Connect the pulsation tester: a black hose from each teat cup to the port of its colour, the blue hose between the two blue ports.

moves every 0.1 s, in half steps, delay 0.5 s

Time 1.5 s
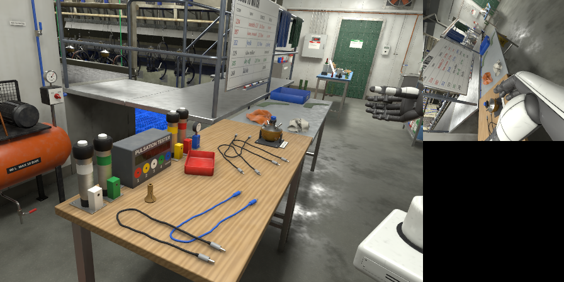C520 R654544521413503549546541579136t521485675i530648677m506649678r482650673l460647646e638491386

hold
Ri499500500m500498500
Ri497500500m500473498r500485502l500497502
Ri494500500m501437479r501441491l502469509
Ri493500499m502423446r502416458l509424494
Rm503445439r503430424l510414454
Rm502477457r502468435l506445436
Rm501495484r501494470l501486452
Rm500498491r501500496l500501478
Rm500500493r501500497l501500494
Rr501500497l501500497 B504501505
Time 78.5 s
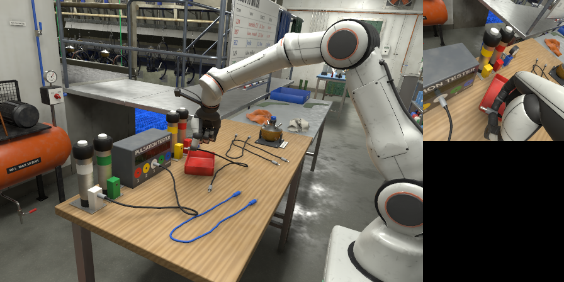C520 R486609500483596479507523597000t525553654i526579656m509564589r485561579l469560572e572502418

R470506513
hold
Rt504526485i505475485
Rt504522488i505479488m500501498r500502498l500500499
Rt503518491i503483491m500501497r500501497l500501498
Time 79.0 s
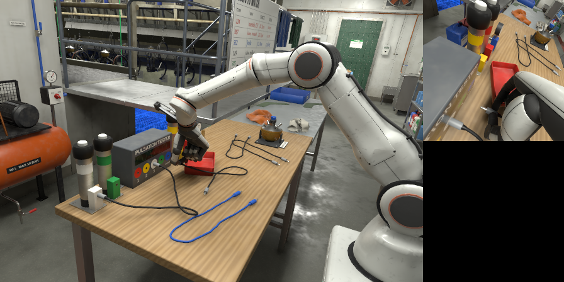C520 R472623500473596491549522584000t525553654i526579656m509564589r485561579l469560572e556514421

Rt503514493i503487493r500502497
Rt502513494i501487494m499500500r500500499l501500500
R503498501t503513493i498487493m500500502r500500501l501499501
hold
hold
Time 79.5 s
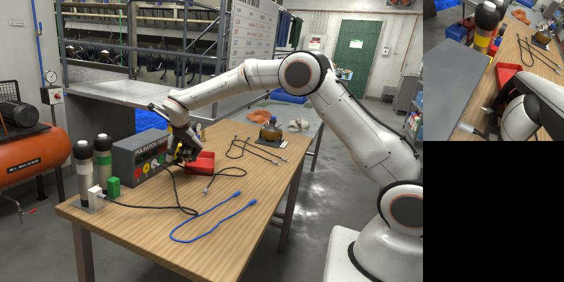C520 R469624502473596491550521584000t525553654i526579656m509564588r485561579l469560572e553518423

hold
R500496500
R493496504
R486498507
R482500509
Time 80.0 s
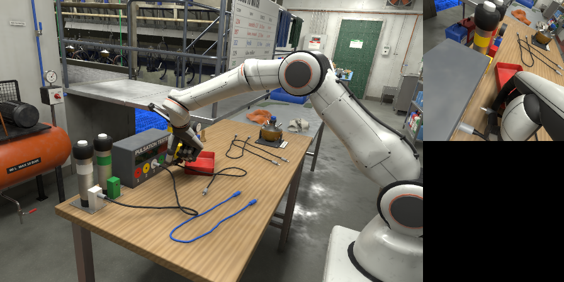C520 R469624502473596491550521584000t525552654i526579657m509565588r486562578l468560571e553518423

R482496509
R487496506
R493496504
R496498502
R496498502
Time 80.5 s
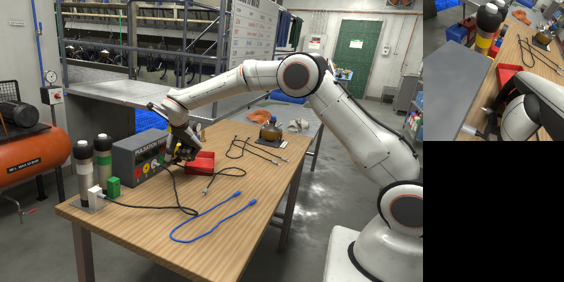C520 R467624503473596491550521584000t525552654i526579657m509565588r486562578l468560571e552520423

R496498502
R498498501
R500498500t503515493i503486493m500499501r500500501l501499501
Rt503518491i503483491
Rt504521489i504481489
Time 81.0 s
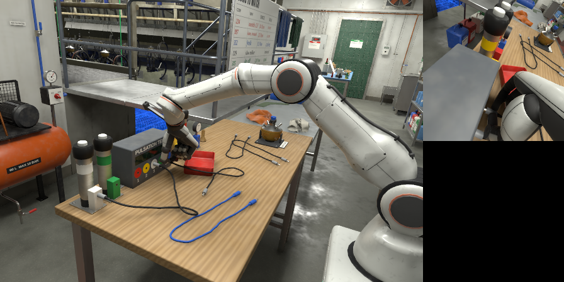C520 R463624505473596491550521584000t525552654i526579657m509565588r486562578l468560571e550523425

Rt503517491i503484491m500500499r499500499l500501500
R500498500t503518491
R495498503t504521489i504481489m499500500r499500500
R488496504498500501500t505523487i505479487m500500501l501500500
R486496503t505526485i505476485
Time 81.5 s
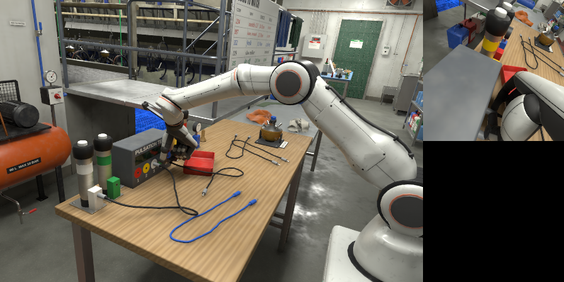C520 R463624505473596491550521584000t525552654i526579657m509564588r486561579l469559572e549524425

R484498504t506528483i506474483l501499500
R484498504
R482496504
R480496505t505527484i506473482
R478496504
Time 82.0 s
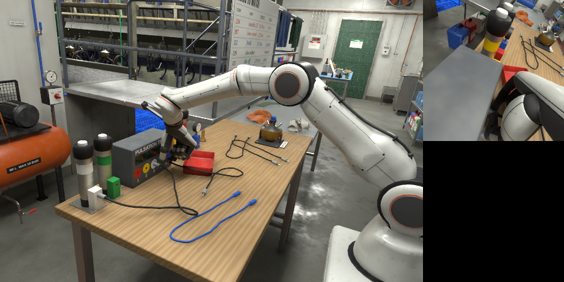C520 R462624505473596491550522584000t524553654i526579656m509564588r485561579l468560572e549525425

R478496504
R479496502
R480494501
R479494502
hold
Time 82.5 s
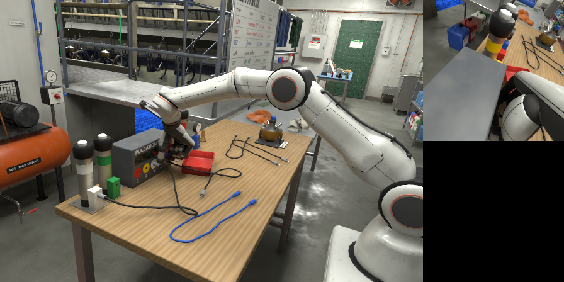C520 R460624506473596491550522584000t522553654i526579657m509564589r485561579l468559572e547528426

hold
hold
hold
hold
hold
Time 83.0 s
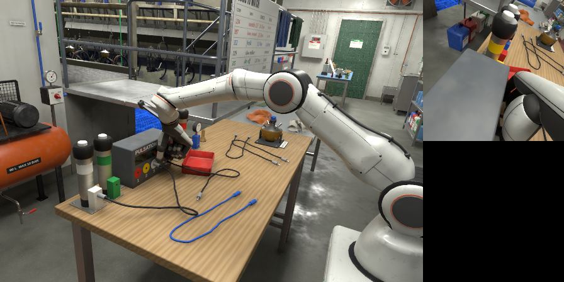C520 R458624507473596491551522583000t519554653i526579657m509564589r485561579l468559572e546530427

hold
hold
R493496499t505514493i503485492
R502496499t501500500i500499500l500500501
Rt500499500i500501500l500500501
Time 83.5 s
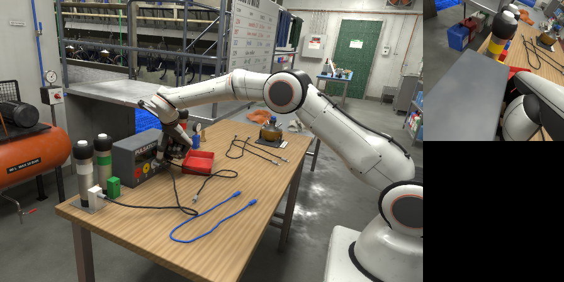C520 R458624507473596491551522583000t519554653i526580657m509564589r485561579l468559572e546530427

R501498497t500499500i500501500l501500500
Rt500498499i500501499l501500499
R503498496t500497500i500502500
R512484492502498499500t502492501i499508499m500498506r501497504l501498503
R526470485504494498500t504494501i499508499m500497510r501496505l502496505
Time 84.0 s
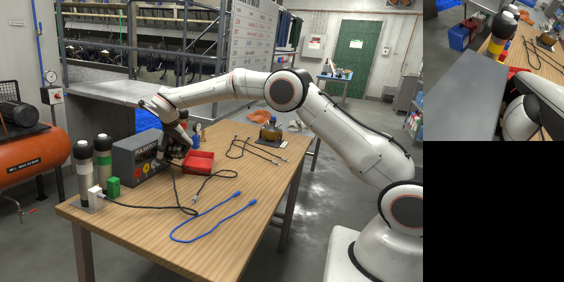C520 R458624507472596491550522584000t519553654i526580657m509564589r485561579l468559572e547529427

R539464476511486499500t504496501i499505500m499498512r500497509l501498506
R547472468517478498500i500501500m499500509r500500506l501499504
R548484462525464496500t502500500i500499500m500501506r500500504l500501506
R544496462530448494500m500500503r500500503
R541504462530440492500m500500502r500500503
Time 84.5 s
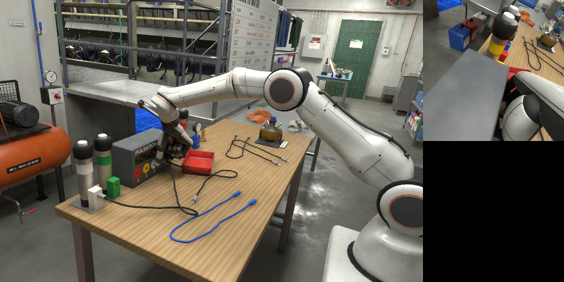C520 R459623506473596491549522584004t519549654i525585657m509563590r485560580l468559572e547527426

R538504465525436492500i500499500r500500503l501500502
R538502468521434492500m500501501r500500503
R537502470516434492500l501499501
R542502468507434496500l500499501
R551504468496436504500
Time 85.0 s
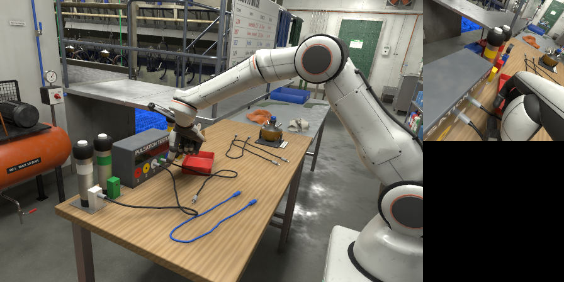C520 R470617499476597502523504597010t524545654i525590656m509561604r486557589l469557582e561508415

R554504469488440508500
R555508468485440510500
R551512468486438507500l501500500
R546516471490434498500
R535516476496436491500
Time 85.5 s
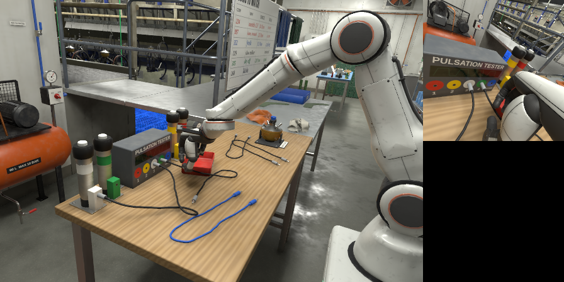C520 R480618490480598505461487591009t524545654i525589657m509562605r486557593l470556584e576497410

R527522478498442487500
R518526482496456488500
R510532484496476493500
R504530489496492497500
R500516496
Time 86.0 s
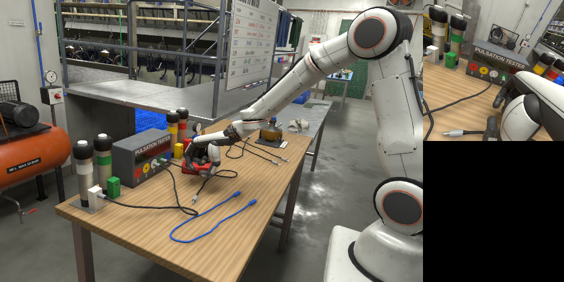C520 R493621479479596483417492555009t524545654i525589657m509562605r486557593l470556584e585495415

hold
R501498502
hold
R500500496
R496500487
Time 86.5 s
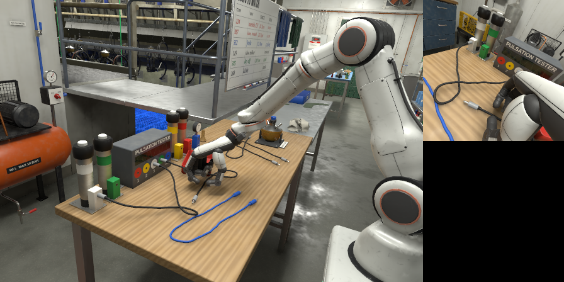C520 R498628473494597476403500524009t524545654i525589657m509562605r486557593l470556584e582499422

R493502477
R489502470
R487504464501500502500
R487506464
R487512469
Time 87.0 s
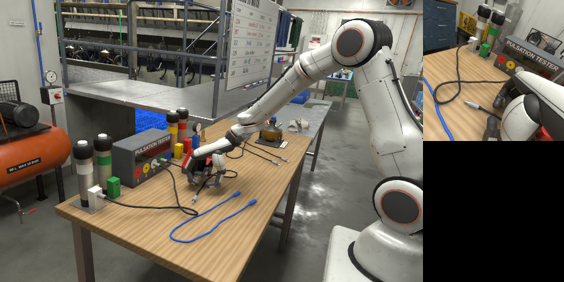C520 R498629473494597476403500525009t524545654i525589657m509562605r486557593l470556584e582500422

R492520479
R496526487
R497524495
R499516498
hold
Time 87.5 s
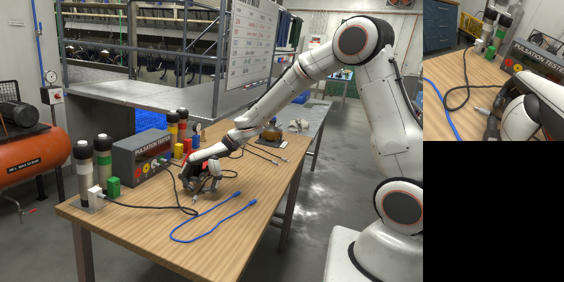C520 R494631464494597477403499525009t524545654i525589657m509562605r486557593l470556584e581499419

Rt500500501
hold
Rt500503501i501496501
Rt500504501
Ri500495500
